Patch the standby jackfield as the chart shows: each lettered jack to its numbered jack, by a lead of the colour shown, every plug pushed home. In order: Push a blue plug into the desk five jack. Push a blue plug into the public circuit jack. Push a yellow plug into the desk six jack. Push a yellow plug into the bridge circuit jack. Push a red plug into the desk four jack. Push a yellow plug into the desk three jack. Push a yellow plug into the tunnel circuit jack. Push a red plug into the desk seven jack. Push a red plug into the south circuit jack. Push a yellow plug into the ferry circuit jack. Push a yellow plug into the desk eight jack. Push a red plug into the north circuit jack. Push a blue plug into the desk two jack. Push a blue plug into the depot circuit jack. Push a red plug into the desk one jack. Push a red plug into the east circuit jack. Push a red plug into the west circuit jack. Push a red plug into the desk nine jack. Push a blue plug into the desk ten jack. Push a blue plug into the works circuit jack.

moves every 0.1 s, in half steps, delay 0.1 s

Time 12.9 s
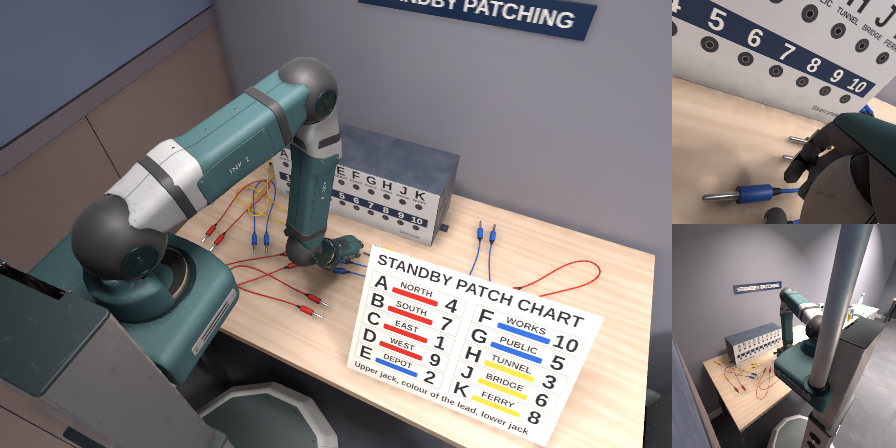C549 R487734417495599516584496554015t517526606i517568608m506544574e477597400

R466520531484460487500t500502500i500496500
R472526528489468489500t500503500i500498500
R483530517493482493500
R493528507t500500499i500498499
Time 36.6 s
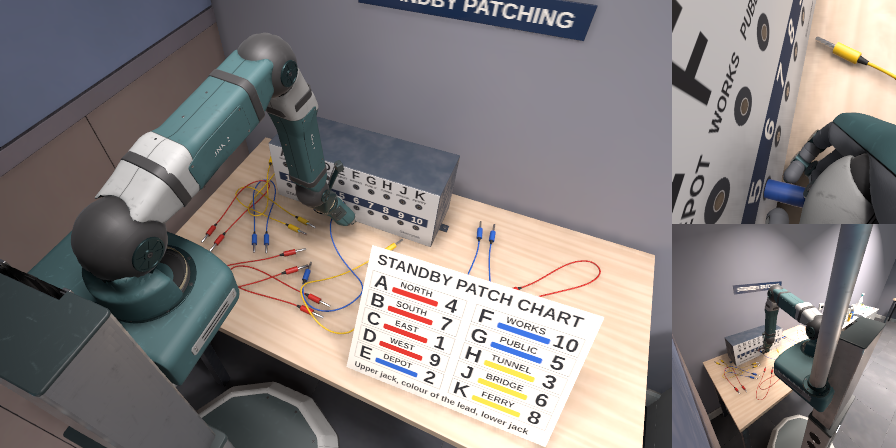C549 R485727459486559580562568461018t516524607i517569607m507544565e461593411

R503466446501506499500t501501499i500499500
R492462424501504496500m500500505
R482476408500492486500
R475496404502478473500
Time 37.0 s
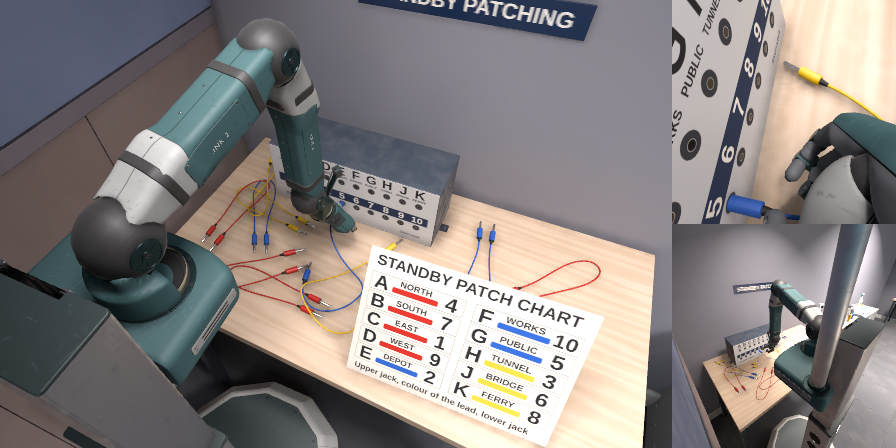C549 R485720446490558580562567460017t517524606i517570607m507543574e463585407

R475514407500466460500
R476524411499462453500
R476530414495462449500
R476530414492464446500
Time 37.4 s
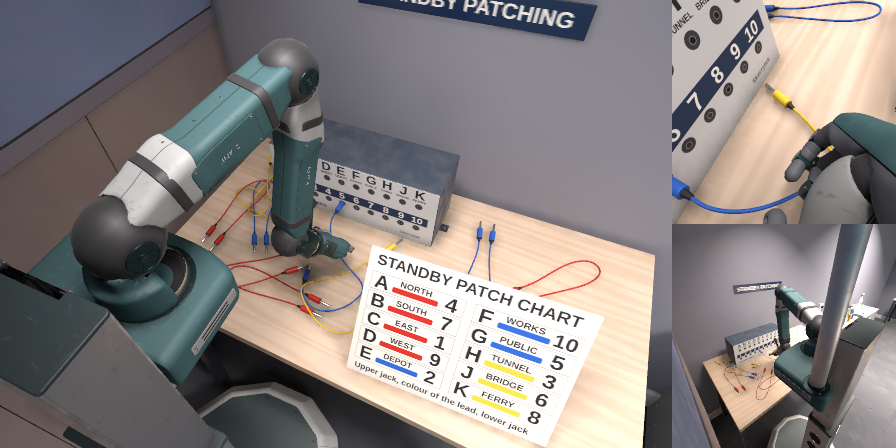C549 R479724426488563577587544478017t517525606i517569607m507543574e470592404

R475528415490468445500
R476528419489472446500
R482524436489480458500
R487516456492488469500
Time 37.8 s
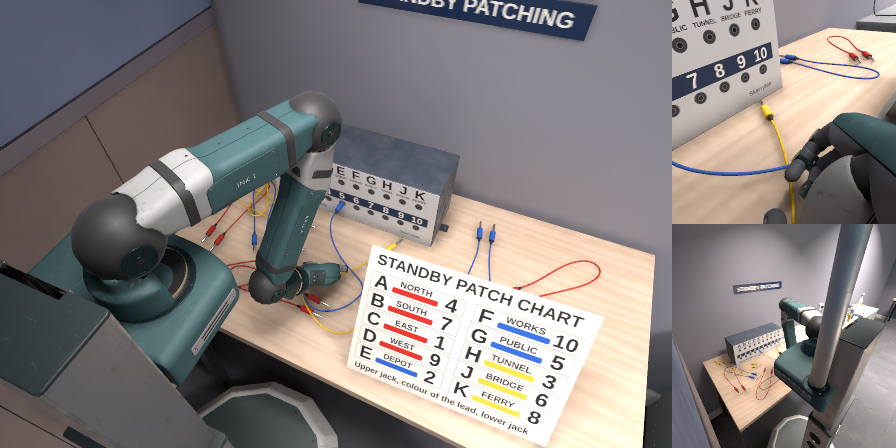C549 R475730408497572569600507497017t517525606i517569607m507543574e478612400

R493510479496494484500
hold
R499502499
hold
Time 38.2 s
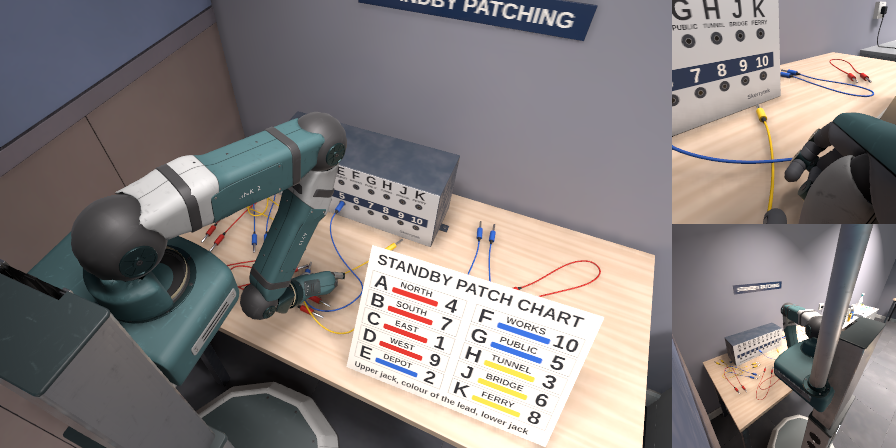C549 R474731404502574567600497501017t517525606i517569607m507543574e480620398

R499500501t500499500
R489506508500494500500t500502500i500498500m500500499
R474512517499490499500t500499500i500500501m499500500
R459520524500484500500t500502500i500498500m500500499
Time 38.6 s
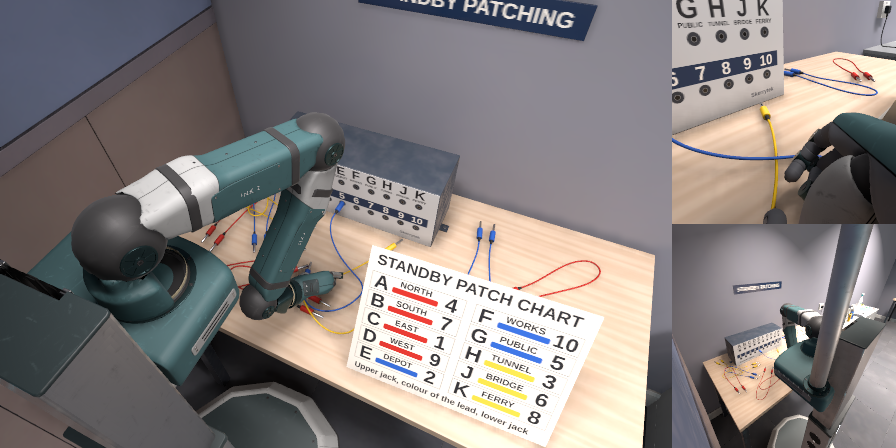C549 R472732405500574567600497504016t517525606i517569607m507543574e479621398

R452526528500482500500t500500501i500500501m500500501
R463530522500486500500i500500499
R480530511500492500500i500501500
R493528504
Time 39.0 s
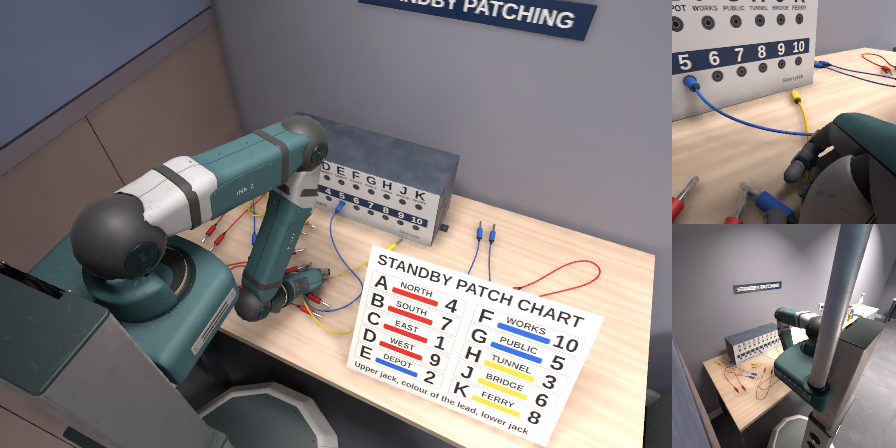C549 R464738410493574566599496515016t517525607i517568608m506543574e472627405

R497524500t500500499
R499514501
hold
Rt499499501
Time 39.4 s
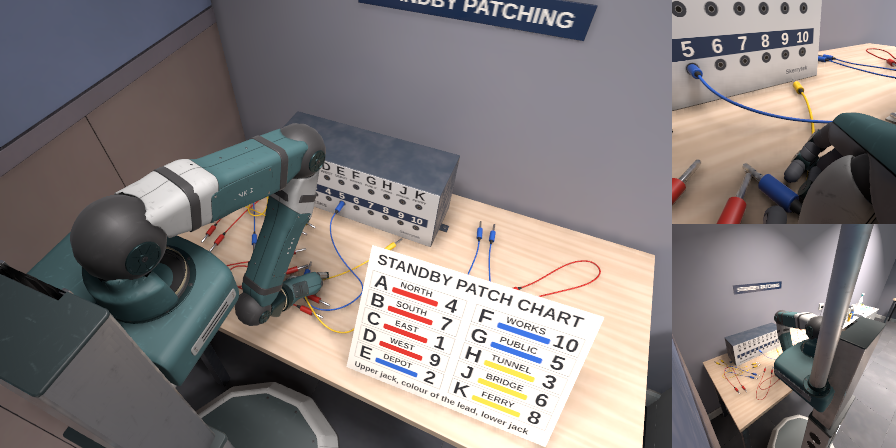C549 R463742410492574567599497515015t518526605i517569608m506543575e470631405

hold
hold
Rt500503501i501495500
Rt500504501
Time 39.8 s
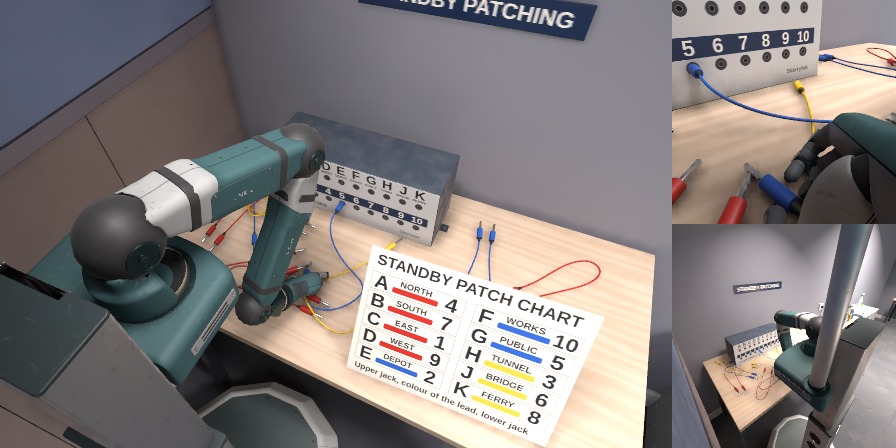C549 R463742410492574566599497516015t518526605i517569608m506543575e470631405

hold
Ri500495500
Ri500495500
Rt498502500i500495500
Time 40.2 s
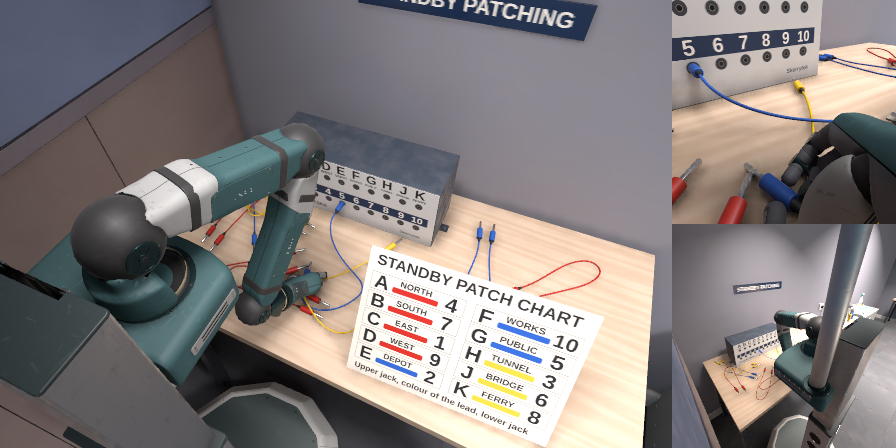C549 R463742410492574566599497516009t519529606i518563608m506543575e470631405

Ri501495500
Rt498500500i500499500
Rt499503499i501497498m500500498
Rt499506498i501495497m500500497
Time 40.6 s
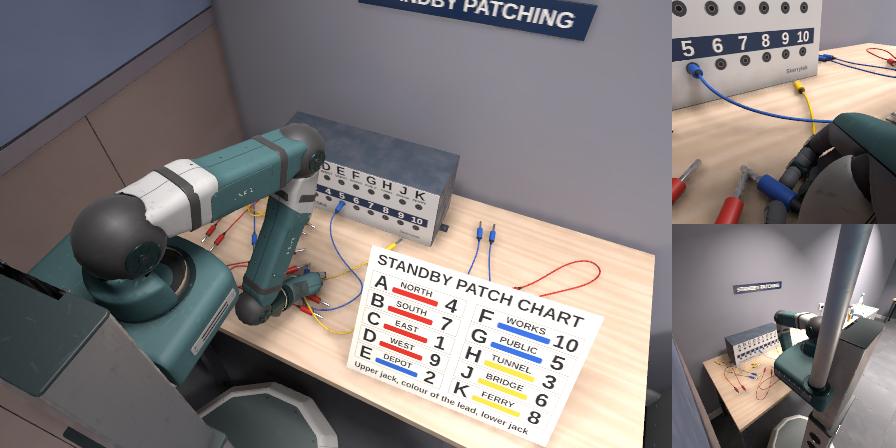C549 R463742410492574566599497515007t519530606i518560608m506543575e470631405

Rm500500497
Rm500500497
Ri501495498m500500497
Rm500500497
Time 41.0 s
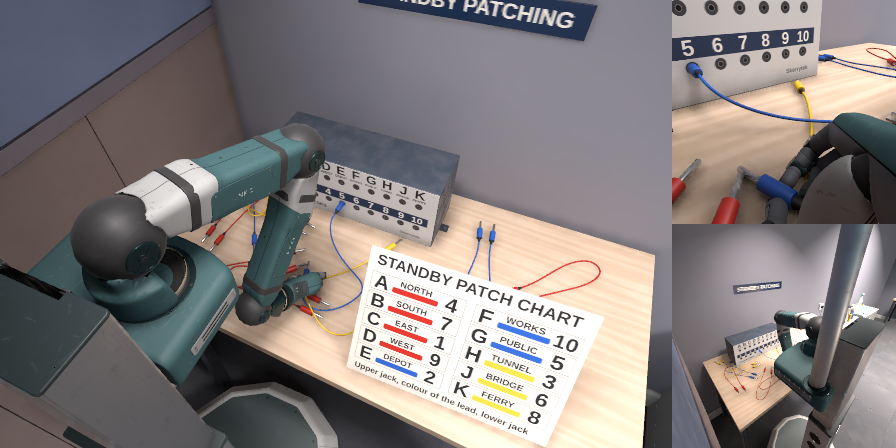C549 R463742410492574566599497515005t519532606i519559608m506544571e470631405

Ri501494498m500500497
hold
Rt499504498m500500497
hold
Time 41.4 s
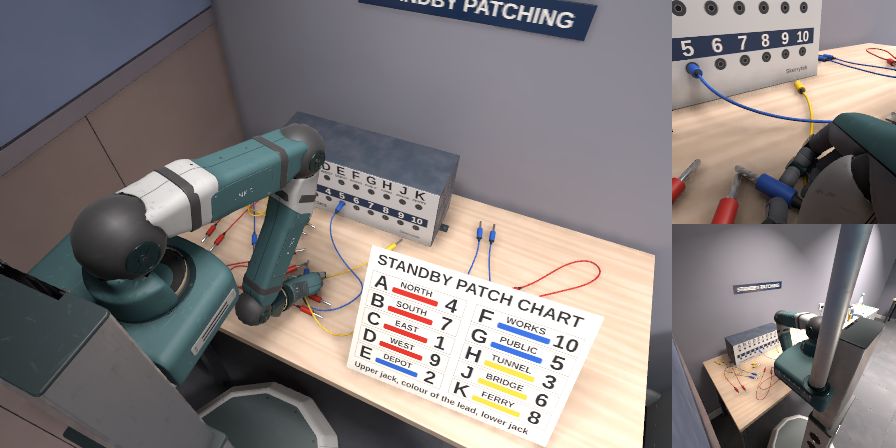C549 R463742410492574566599497515004t519532606i519559608m506544568e470631405

Rt499505498i501494497m500500497
hold
Rm500500497
hold
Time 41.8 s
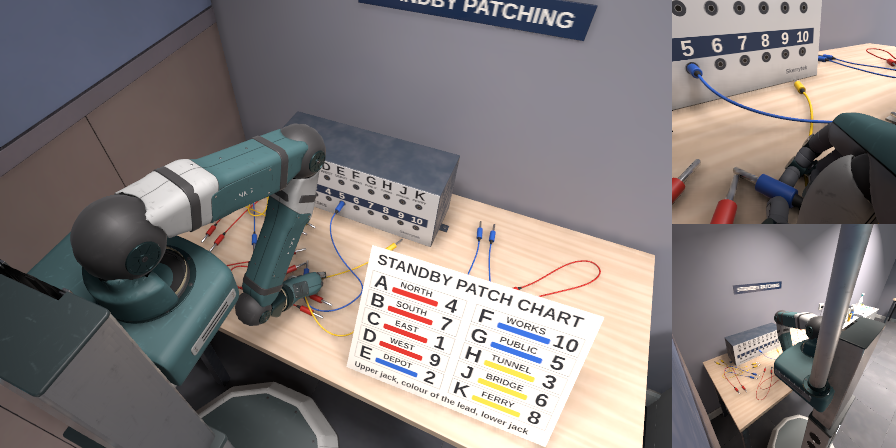C549 R463742410492574566599496515004t519533606i519559608m506544565e470631405

Rt500507497i501490495m500500499
Rt501514493i503484491m500500501
R500496500t501521488i504479485m500500501
R499480499t502521488m500501500
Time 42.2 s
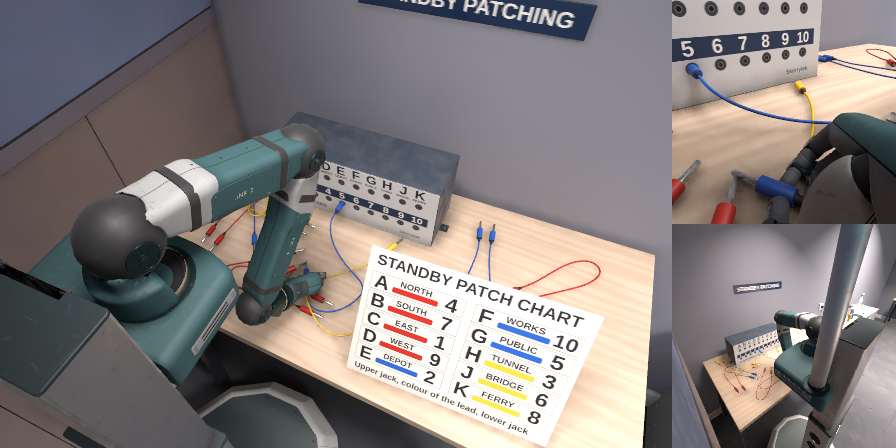C549 R463742410492574566599496515002t518534605i518558608m506544564e470631405

R503458503501502501500t502518490i504481487m500501499
R513438507500506506500t502514494i503484491m500501498
R528428514500512514500t502512495i503486492
R552428530501522527500t502513494i503485491
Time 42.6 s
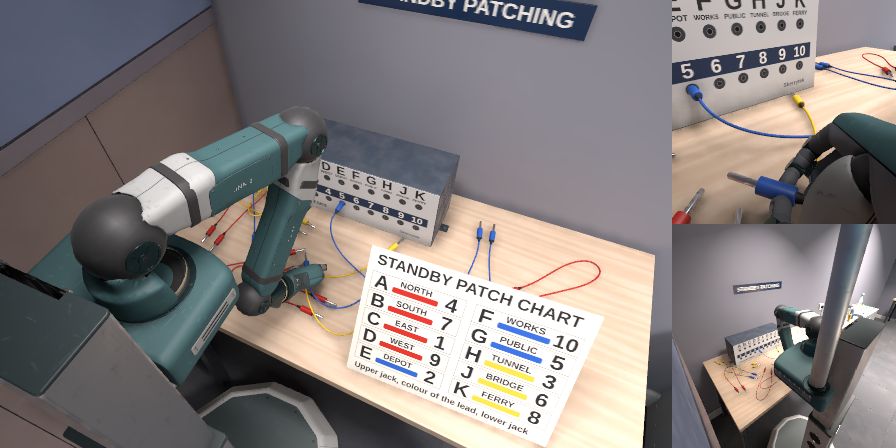C549 R465732411492574567599500512002t517535605i519558609m506546563e472623405

R572430538503532537500t502512495i503486492
R580430541501536541500t502514493i504484490
R582430543500536540500t502517491i504482488
R582434546498534538500t503519490i505480486
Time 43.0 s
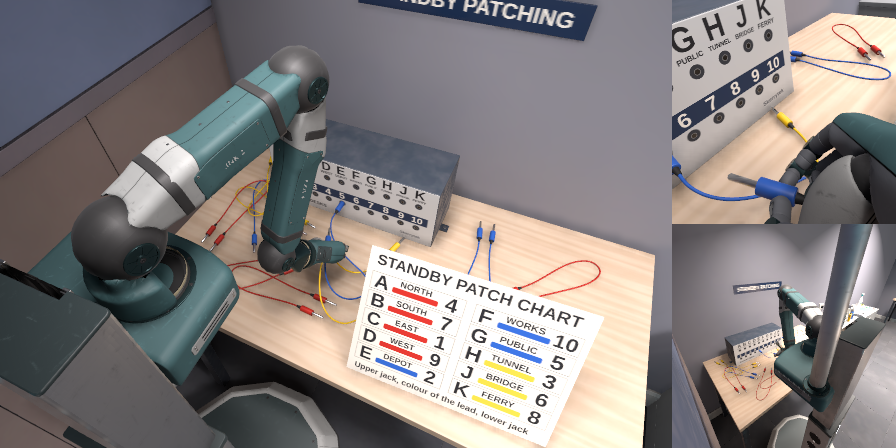C549 R480716420489570570596526490002t517535605i518558609m506546562e474593401

R576446548498530533500t503521488i505478484
R563470553499518521500
R549492555499508510500
R535504550499500504500
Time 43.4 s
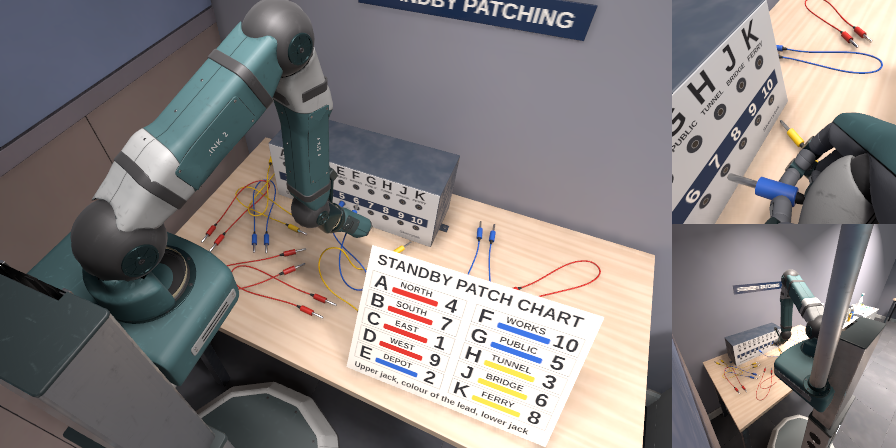C549 R494707431488568572585544473002t517535605i518558609m506546562e470573395

R524508535
R511506517
Rt503517491i504482488
Rt502513494i503485491m500500498
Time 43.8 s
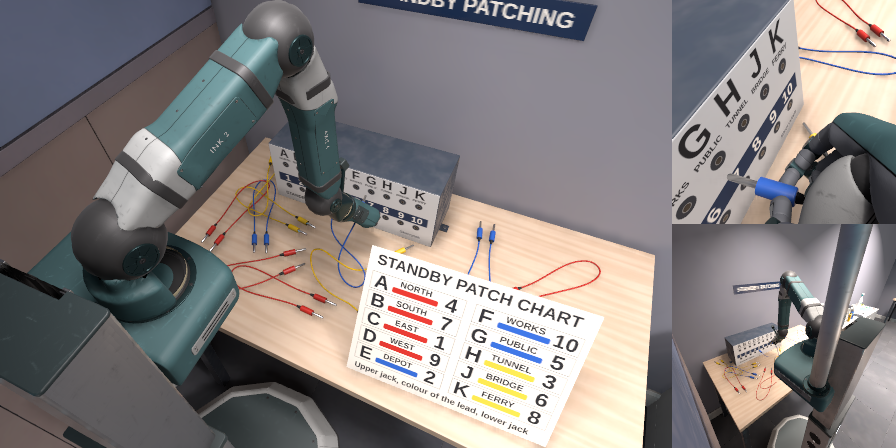C549 R498708438487568572585545473002t517535605i518558609m506546562e470574396

Rt502509496i503488493m500500499
hold
Ri501488493m500500501
hold
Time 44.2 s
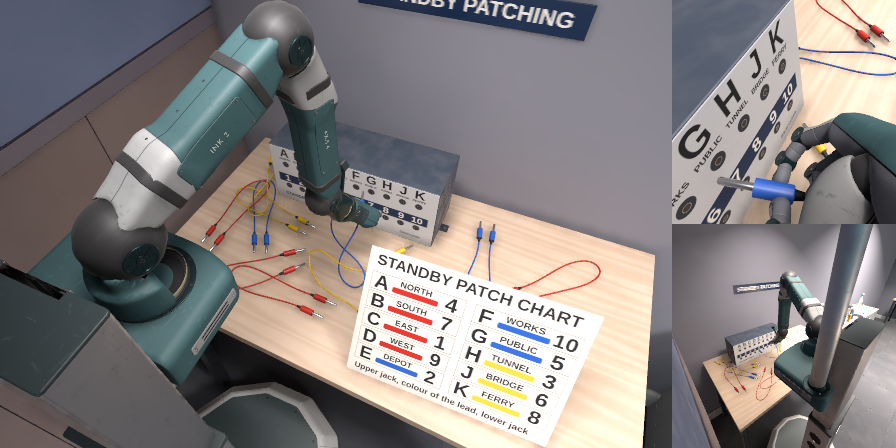C549 R499708437487568572585545473002t516534606i526557609m506546561e470574396

hold
hold
hold
hold
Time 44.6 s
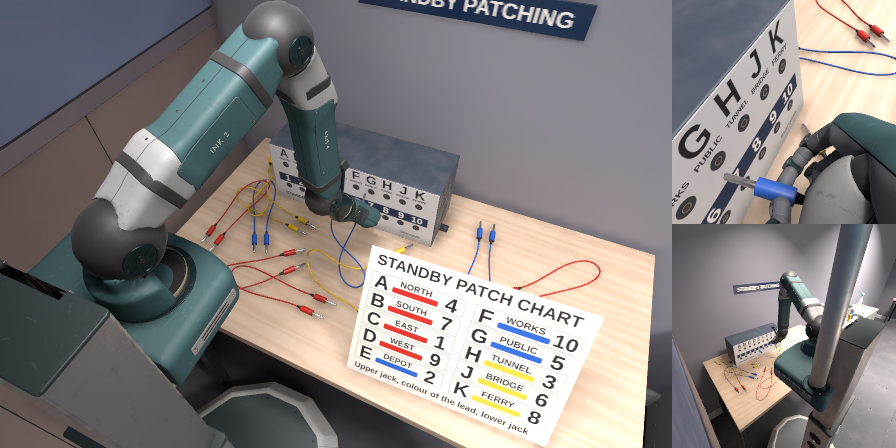C549 R498708437487568572585545473003t517534606i520558609m506546562e470574396

R501500501500504503500
R500500503501506507500
R501500504501508507500
R500500503500510508500
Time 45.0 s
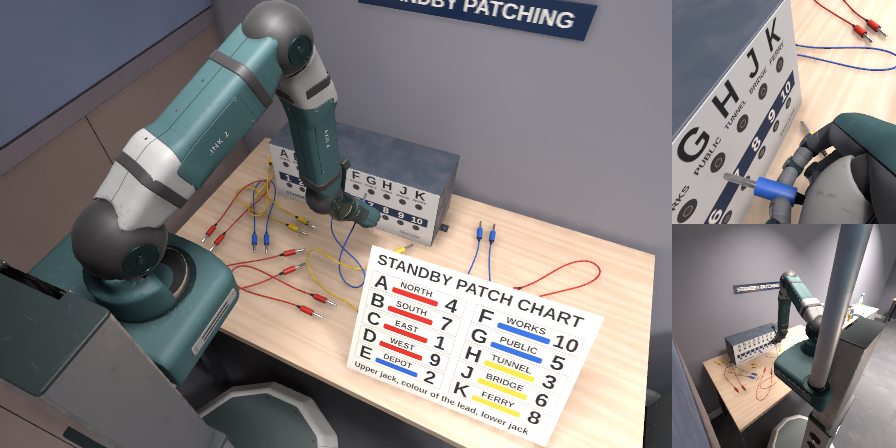C549 R499708438487567573583548471003t517534606i520558609m506546562e470574396

R500500503501510510500
R500498503500510508500
R501500501500510508500t503510495
R503500503501510507500
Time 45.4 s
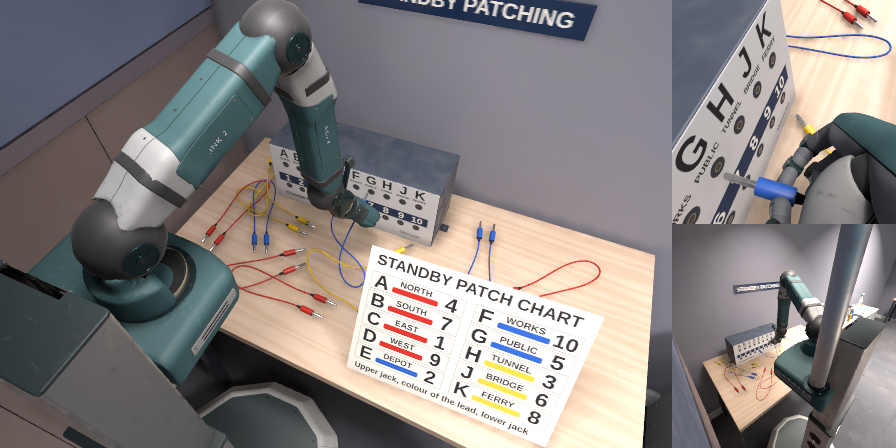C549 R499708439488566574577553465003t517534606i520558609m506546562e469574396

R501500504501510507500
R500500503500510508500
R500500503500510508500
R500500503500510508500
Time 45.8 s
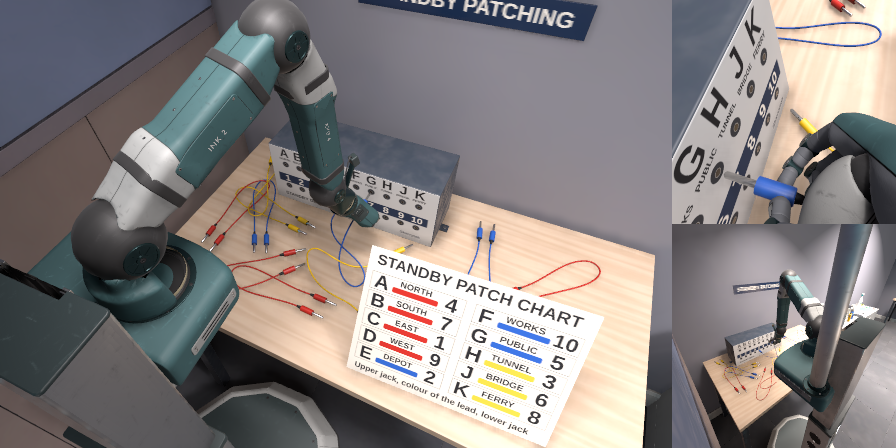C549 R499708439490565575571558460003t518534606i520558609m506546562e469573396

R501500501501510507500
R501498501501510507500
hold
R501500501
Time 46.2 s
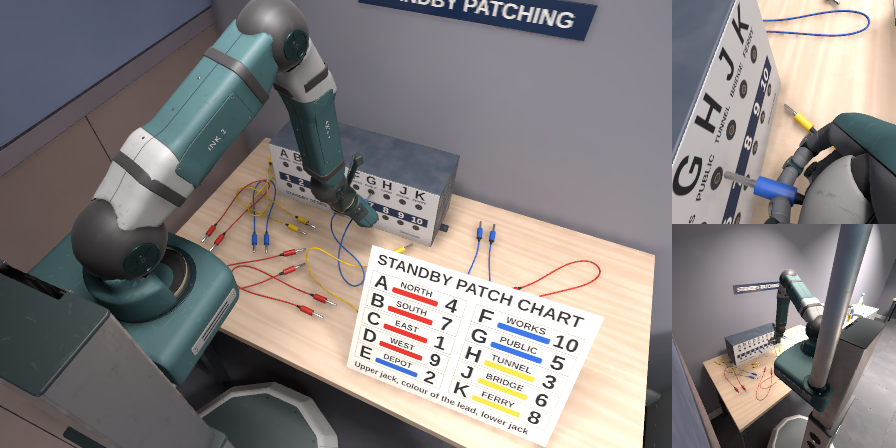C549 R499708440492564576565562455003t518534606i520558609m506546562e468573396

hold
hold
R503498506
R504498510
R506500511
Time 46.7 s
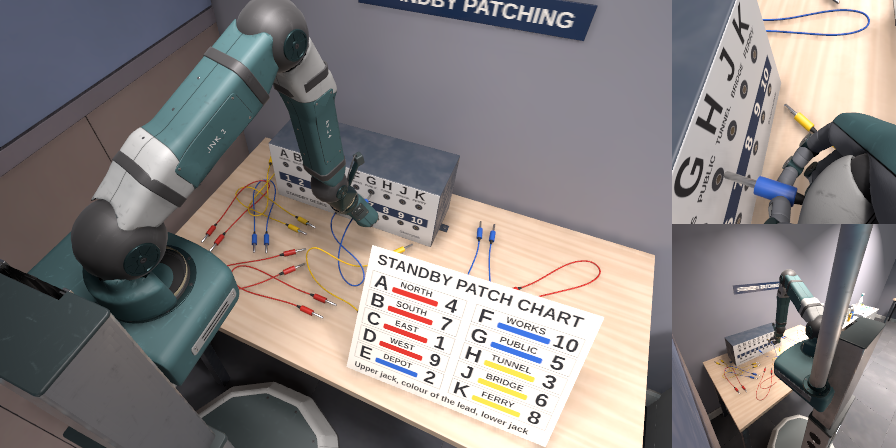C549 R499708441492564576565562455003t518534606i520558609m506546562e468573396

R506502511
Rt504512495i501488493
R506498509t504514493i501486491
R506498509500500500500t504516492i501484490
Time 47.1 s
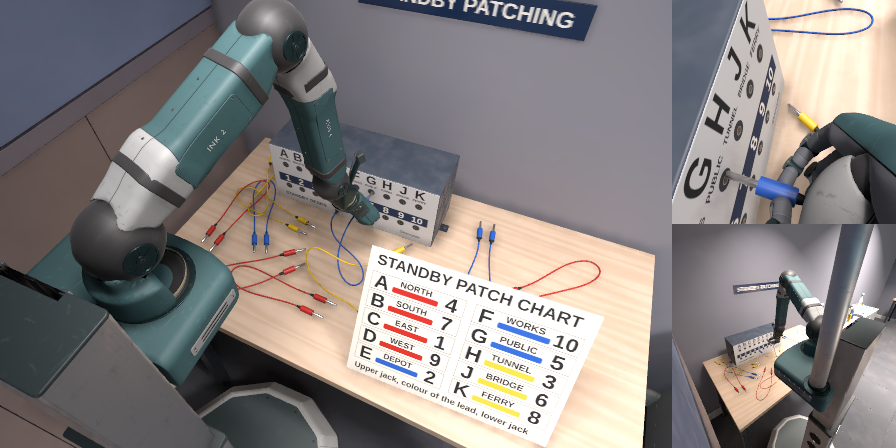C549 R500708442491564576564562455002t517535605i520558609m506546562e468573397

Rt504518490i501481488
Rt505520489i502480487
Rt506522487i504478485
Ri504479486
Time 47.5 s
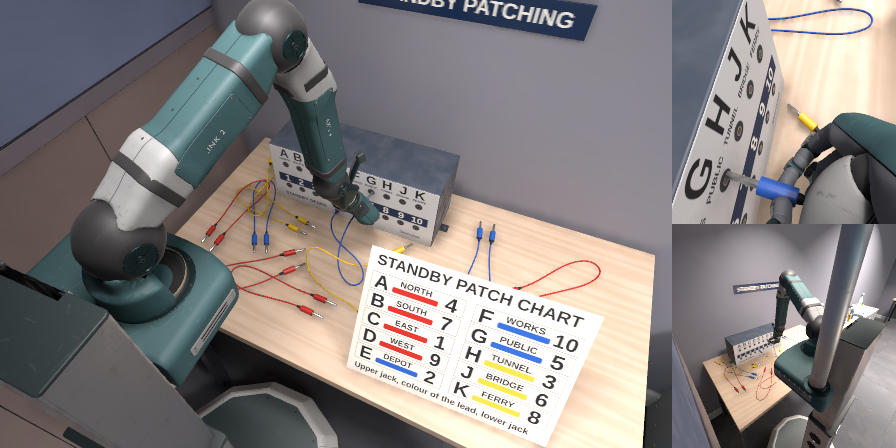C549 R500708442491564576564562455002t516535605i519558608m506546562e468573397

hold
hold
R499500496
R494500486
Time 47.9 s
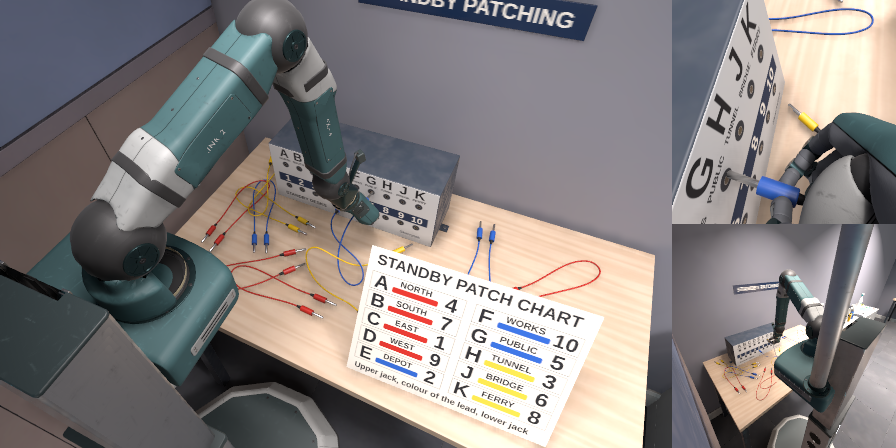C549 R500708442491564576564562455002t517535605i519558608m506546562e468573397

R494502486t504520488i504480487
Rt503516492i504483490
Rt502512494i502487492m500500499
Rt502510496i502489494
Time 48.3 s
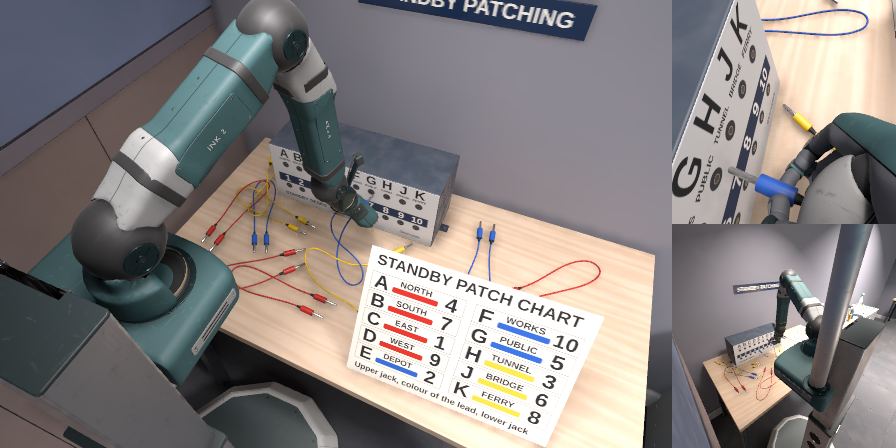C549 R499708440492564576564562455002t519535605i518558609m506546562e468573396

Ri501488493
Ri497487492m500500501
Ri501488493
hold
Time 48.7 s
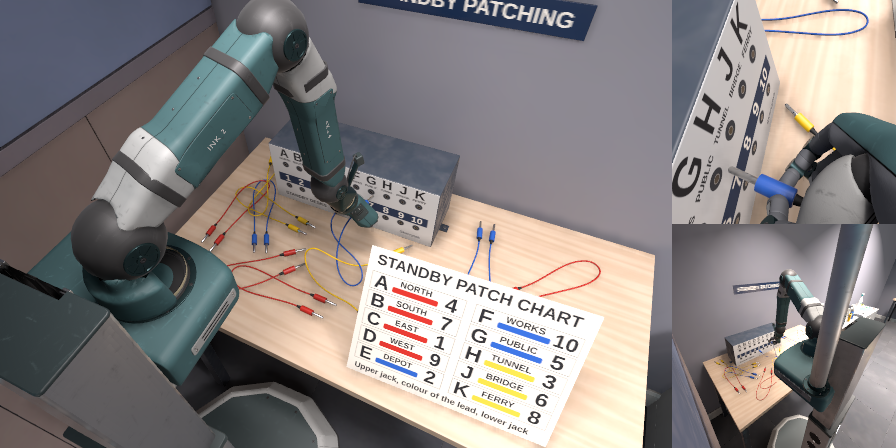C549 R499708440492564576564562455003t520534606i518558609m506546562e468573396

hold
hold
hold
R500498500499496499500
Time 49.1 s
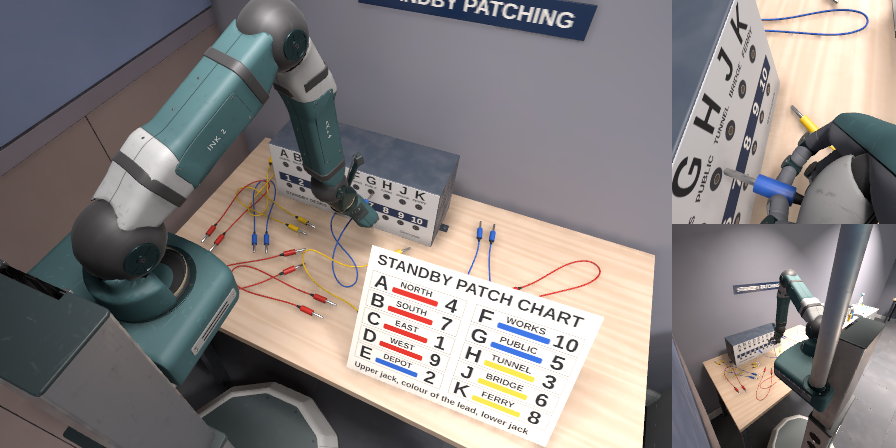C549 R499708440492564576564562455003t519535606i521558610m506546562e468573396

R500498500497492497500
R501500501494490497500
R501500501494488497500
R501498501494488497500
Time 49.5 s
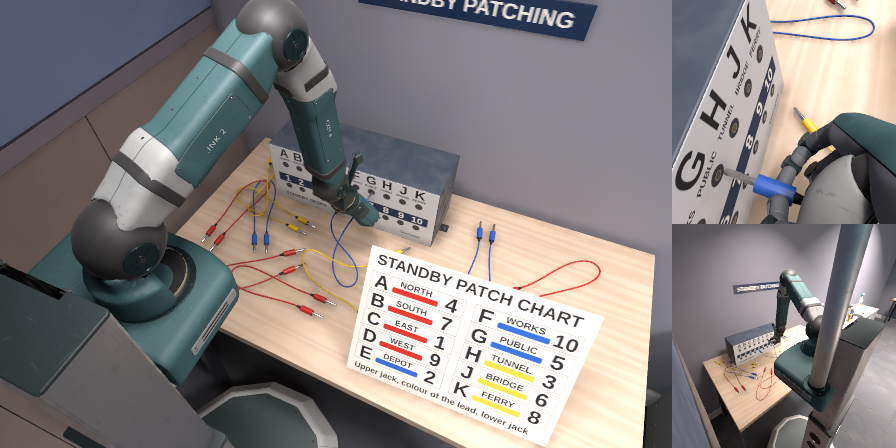C549 R499708440488566574568560457003t519535606i521558610m506546562e468572396

R501498499494490497500
R501498499496490496500
R500500500496490496500
R500500500
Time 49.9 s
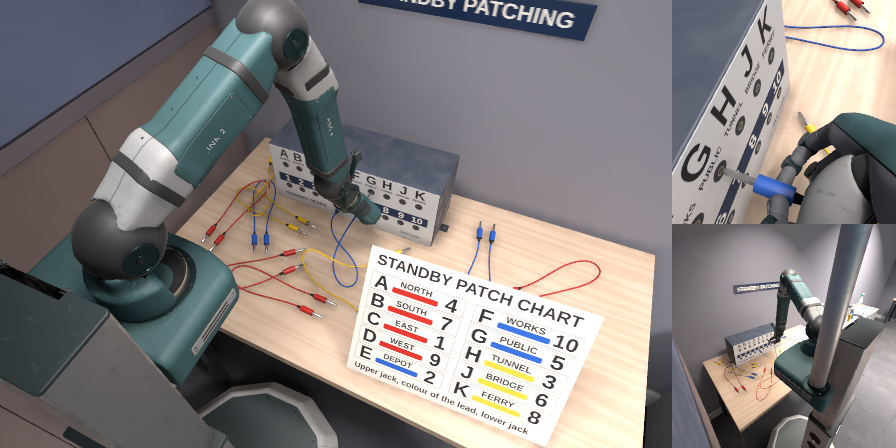C549 R499708440484569570573556461003t519535606i521558610m506546562e468572396

hold
hold
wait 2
R503500506
R506502511500500500500
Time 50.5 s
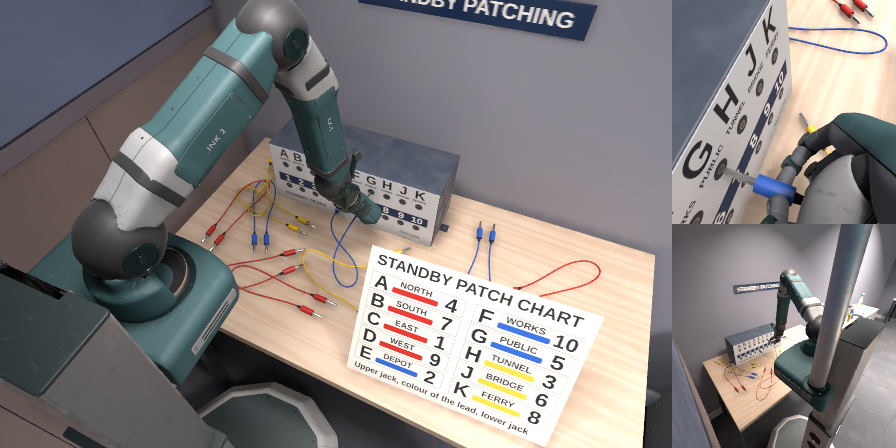C549 R499708440483570570574556462003t519535606i521558610m506546562e468572396

R506502514
R506500511
R503500506
R501500501500500500500
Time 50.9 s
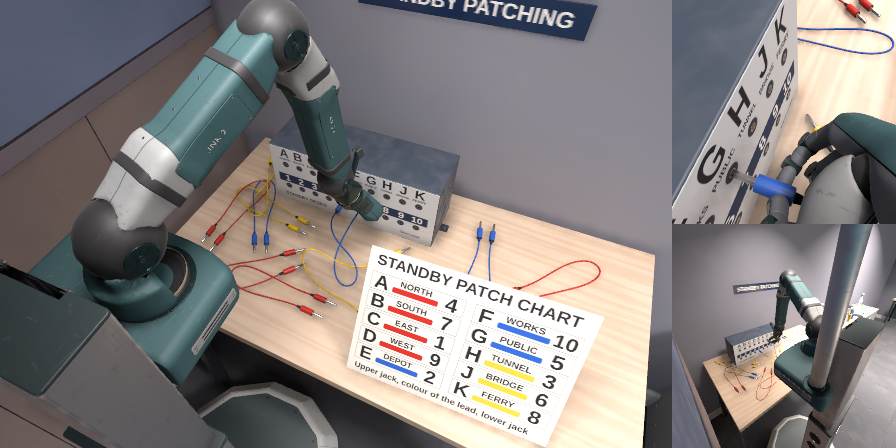C549 R501708442483570570574556462003t519535606i521558610m506546562e468573396

hold
hold
hold
R504498510503502500500
R508498517504504499500
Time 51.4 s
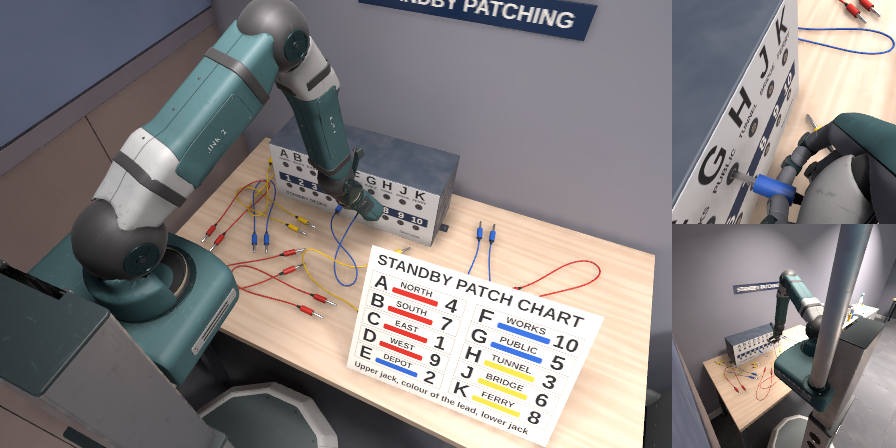C549 R501708443483570570574556462003t519535606i521558610m506546562e468573396

R511498520507504499500t502511495i500487492m500499500
R511500520508506497500t502513493i500485490
R510500518510506496500t502516492i501483489
R511498523510504496500t503518490i501481487
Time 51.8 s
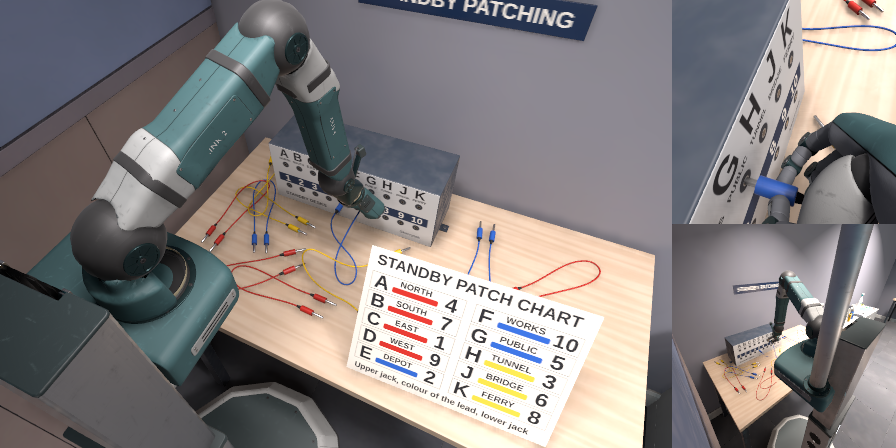C549 R502709445487566574573557462002t518535605i521558609m506545562e468574397

R515496530508504497500t504520489i502479485
R517498534t505521488i504478485
R514498526504502499500
Rt504521489i505478485
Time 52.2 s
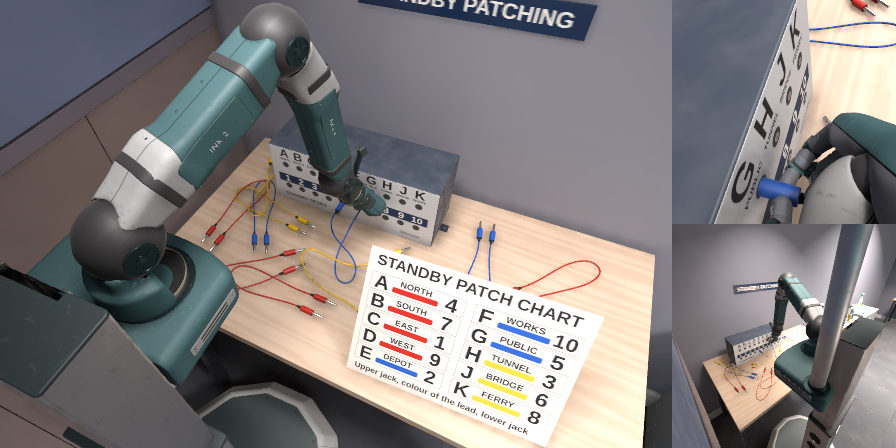C549 R504708449490563577572558462002t516535605i518558608m506545562e468576398

hold
hold
hold
hold
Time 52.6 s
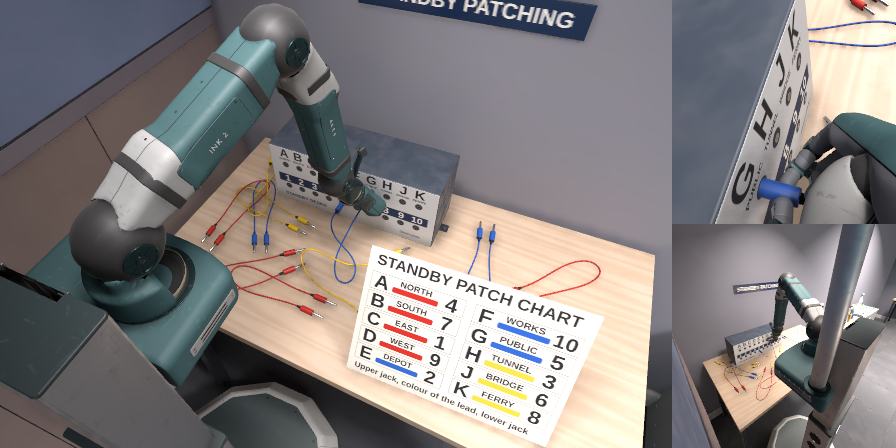C549 R504708449490562578572558462002t516535605i518558608m506545562e468576399

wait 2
R506498511t504519490i504480487
R503498506t502509496i502490495
R500498500t500499500i500499500
R499498496t500497500i500502500
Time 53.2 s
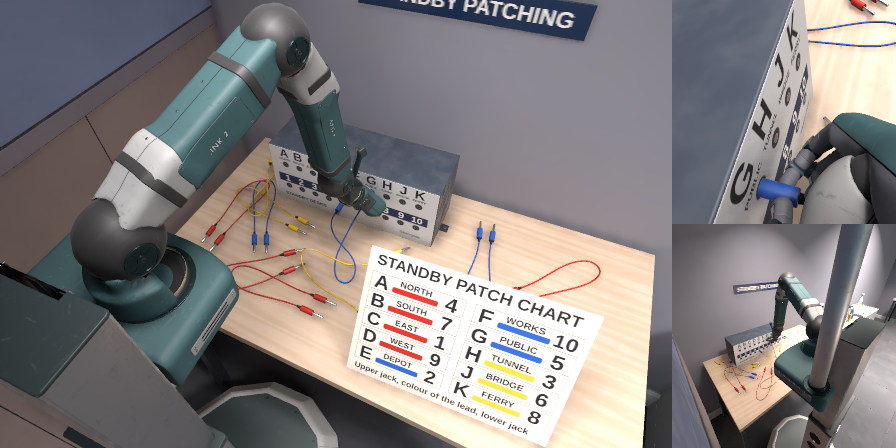C549 R504708448491562578572558462002t516535605i518558609m506545562e468576398

R497500497t500495500i500504499
R499498496500500500500t499489500i499512498m500499504
R501484484499502501500t500489501i498512498m500498507
R503470466500506500500t501495501i499508499m500498508
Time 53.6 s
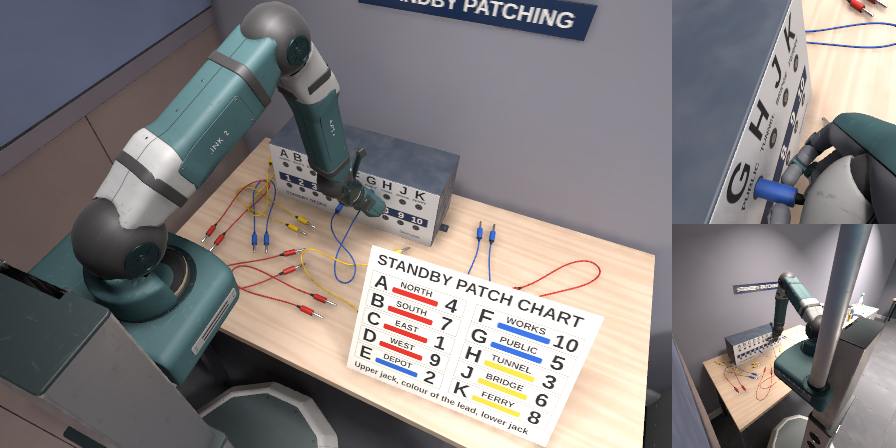C549 R504708447491562578572558462013t515527605i518566608m506544564e468576398

R495456438499506499500i500501500m500500506
R483452421496500496500m500501505
R479462436489478483500
R480478460482456473500
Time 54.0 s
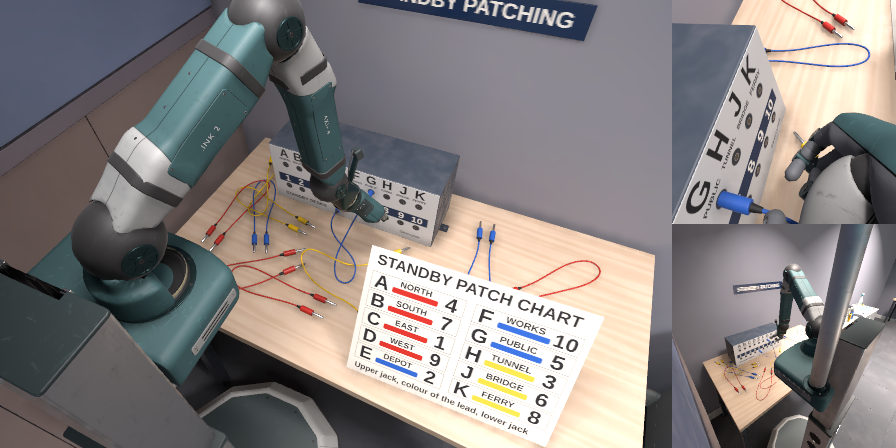C549 R502698434493564576574555460018t517524606i517570608m506543572e468566391

R485490479476446467500m500500501
R487494487477444466500
R487496490476444465500m500500501
R486496491475444466500
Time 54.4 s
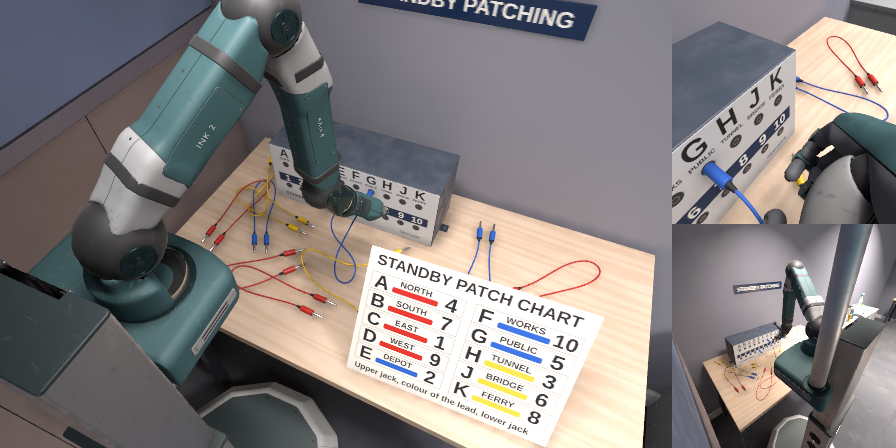C549 R498697428484579559595529488017t517524606i517570608m506544574e467562388

R484496493475444466500
R486494494473444465500
R487494493473446465500
R486496491473446465500
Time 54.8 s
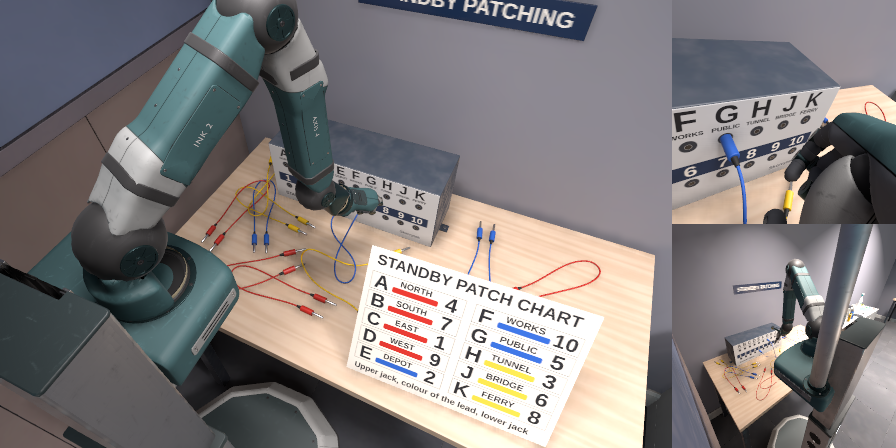C549 R496696426486592535597505525018t517524606i517570608m506544574e466561387

R484496493473446465500
R486498494473448465500
R494502494473448462500
R506510494473450459500
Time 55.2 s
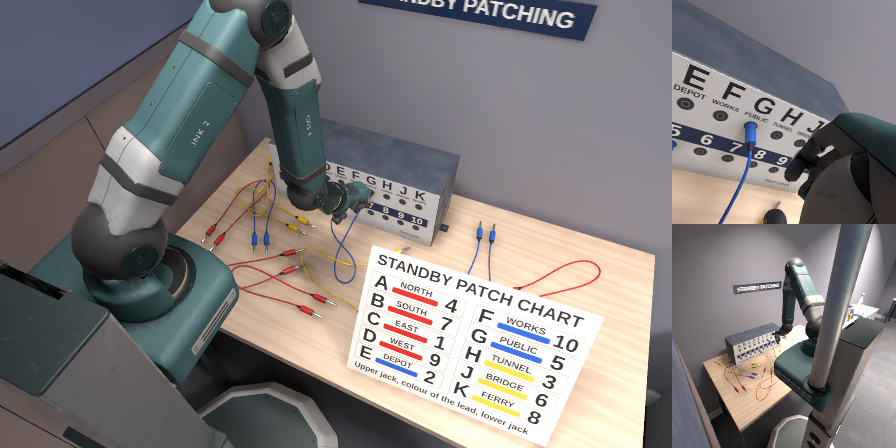C549 R494696423503599514578489561018t517524606i517570608m506544574e465559388

R534530497473454456500
R564550499473458453500
R586566499470462450500
R598572499469466449500
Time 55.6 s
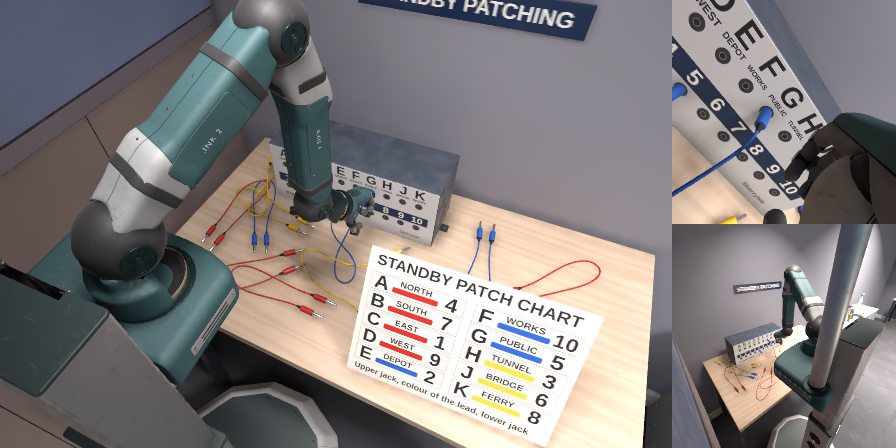C549 R504703422534594499548483586018t517524606i517570608m506544574e469567391

R600574499469468449500
R595570499469470449500
R578558499473476459500
R555540499480484472500
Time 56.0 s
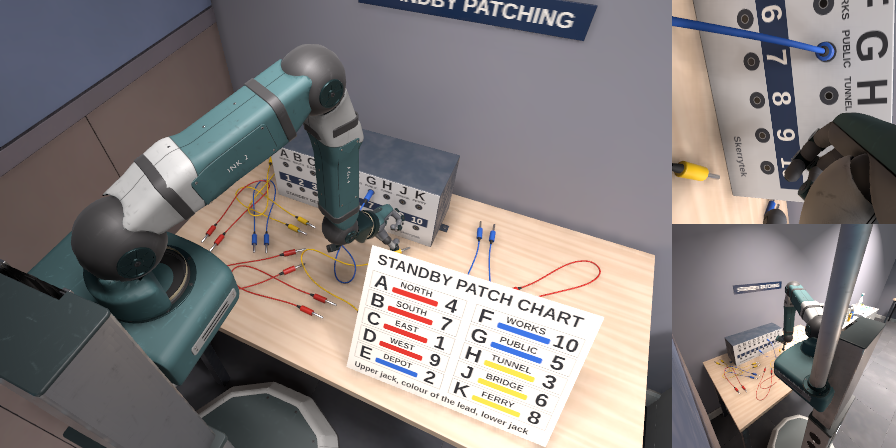C549 R526718422566574491522492597018t517524606i517570608m506544574e480588392

R528520497490492484500
hold
hold
R500500500
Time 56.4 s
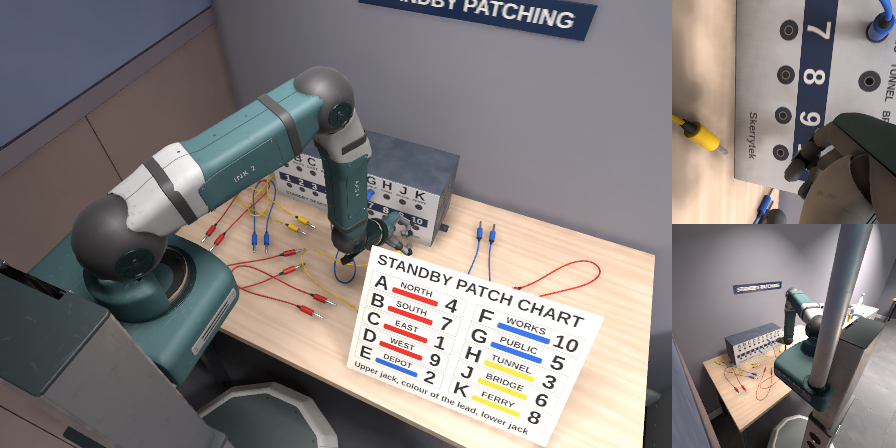C549 R532721421574567490516497599018t517524606i517570608m506544574e483597392

R499502501
R489516506500498500500
R477534511500496500500
R467552515500494500500
R462562518500492500500
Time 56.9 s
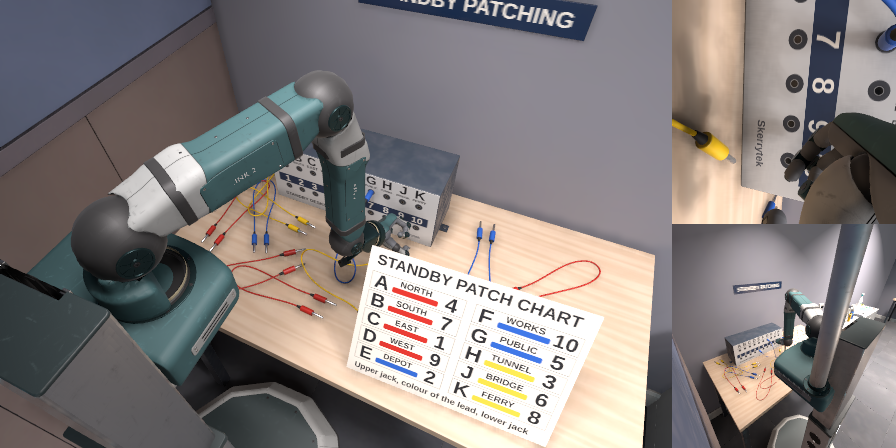C549 R529725422574567491515497599018t517524606i517570608m506544574e483600393

R469558514500494500500
R482546510500496500500
R491536506
R497528503
